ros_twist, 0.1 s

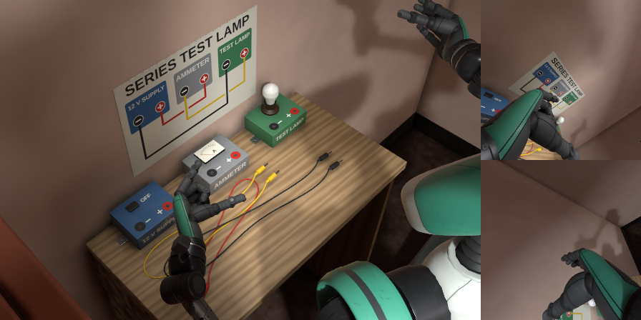R 512 -149 504, 86 50 12, 51 -80 -32, 96, tips 15 -12 123, 21 106 124, 4 106 125, -13 107 122, -28 104 102. L 421 308 292, 40 -91 6, -91 -41 -6, 72, tips 15 12 123, 15 -106 124, 6 -44 74, -10 -40 66, -21 -39 59. Base. Camera -235 530 1153, 61 -25 -76, -39 -92 -1

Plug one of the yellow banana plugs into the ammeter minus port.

right_twist: {linear: {x: 0.000, y: 0.000, z: 0.000}, angular: {x: 0.00, y: 0.00, z: 0.00}}
right_gripper: {position: 0.096}
right_thumb: {thumb_x: 0.000, thumb_y: 0.000, thumb_z: 0.000}
right_index: {index_x: 0.000, index_y: 0.000, index_z: 0.000}
right_middle: {middle_x: 0.000, middle_y: 0.000, middle_z: 0.000}
right_ring: {ring_x: 0.000, ring_y: 0.000, ring_z: 0.000}
right_little: {little_x: 0.000, little_y: 0.000, little_z: 0.000}
left_twist: {linear: {x: 0.000, y: 0.000, z: 0.000}, angular: {x: 0.00, y: 0.00, z: 0.00}}
left_gripper: {position: 0.072}
left_thumb: {thumb_x: 0.000, thumb_y: 0.000, thumb_z: 0.000}
left_index: {index_x: 0.000, index_y: 0.000, index_z: 0.000}
left_middle: {middle_x: 0.000, middle_y: 0.000, middle_z: 0.000}
left_ring: {ring_x: 0.000, ring_y: 0.000, ring_z: 0.000}
left_little: {little_x: 0.000, little_y: 0.000, little_z: 0.000}
cmd_vel: {linear: {x: -0.049, y: 0.001}, angular: {z: -0.26}}
